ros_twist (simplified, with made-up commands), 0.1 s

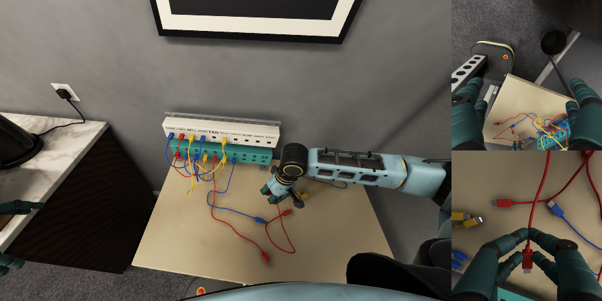R 352 -228 877, 1 -1 -100, -23 97 -1, 0, tips 19 -3 131, 19 7 132, -19 14 130, -19 -12 130. L 303 439 1021, 5 -26 -96, 99 16 1, 112, tips 19 66 131, 19 -66 131, -19 -66 131, -19 66 131. Base. Camera 127 -12 1447, 63 -11 -77, -17 -99 0

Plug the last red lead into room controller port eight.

right_twist: {linear: {x: 0.159, y: 0.154, z: -0.011}, angular: {x: -0.01, y: -0.05, z: -0.88}}
right_gripper: {position: 0.000}
right_thumb: {thumb_x: 0.000, thumb_y: 0.000, thumb_z: 0.000}
right_index: {index_x: 0.000, index_y: 0.000, index_z: 0.000}
right_middle: {middle_x: 0.000, middle_y: 0.000, middle_z: 0.000}
right_ring: {ring_x: 0.000, ring_y: 0.000, ring_z: 0.000}
left_twist: {linear: {x: 0.000, y: 0.000, z: 0.000}, angular: {x: 0.00, y: 0.00, z: 0.00}}
left_gripper: {position: 0.112}
left_thumb: {thumb_x: 0.000, thumb_y: 0.000, thumb_z: 0.000}
left_index: {index_x: 0.000, index_y: 0.000, index_z: 0.000}
left_middle: {middle_x: 0.000, middle_y: 0.000, middle_z: 0.000}
left_ring: {ring_x: 0.000, ring_y: 0.000, ring_z: 0.000}
cmd_vel: {linear: {x: 0.000, y: 0.000}, angular: {z: 0.00}}
